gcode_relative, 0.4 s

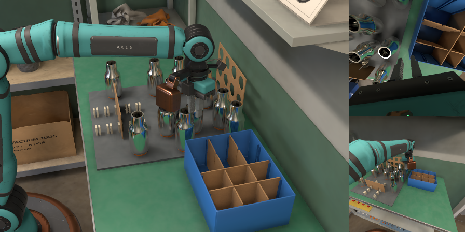R 704 -107 209, 0 -1 -100, 47 -88 1, 20. Base. Camera 389 -1082 937, 20 78 -59, 97 -25 0

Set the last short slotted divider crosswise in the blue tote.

G91 G1 X-51.7 Y98.2 Z8.6 A-0.3 B0.3 C15.8 S19.8
